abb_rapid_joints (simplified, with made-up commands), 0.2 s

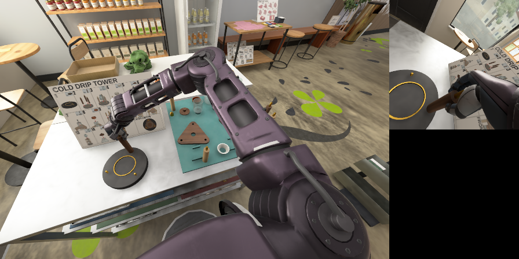R joints 101 13 -116 91 73 -36 45, 529 92 957, 0 -1 -100, 69 72 -1, 18, tips 11 24 104, 20 54 105, 5 54 105, -8 33 51, -17 33 46. Torso joints 681. Base. Head -28 52. Camera 119 -36 1395, 55 -29 -78, -46 -89 0
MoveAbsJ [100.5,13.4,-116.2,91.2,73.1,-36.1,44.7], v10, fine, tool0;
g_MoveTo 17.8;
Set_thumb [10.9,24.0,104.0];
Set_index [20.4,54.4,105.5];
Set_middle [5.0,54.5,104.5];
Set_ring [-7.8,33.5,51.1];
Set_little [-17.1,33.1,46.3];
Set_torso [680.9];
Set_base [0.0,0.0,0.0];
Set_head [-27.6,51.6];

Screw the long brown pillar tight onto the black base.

MoveAbsJ [100.2,10.4,-114.5,94.1,60.2,-50.7,75.0], v60, fine, tool0;
g_MoveTo 2.8;
Set_thumb [14.8,37.7,100.0];
Set_index [18.9,46.5,103.3];
Set_middle [5.0,49.4,102.7];
Set_ring [-8.3,33.5,49.4];
Set_little [-17.0,33.1,45.4];
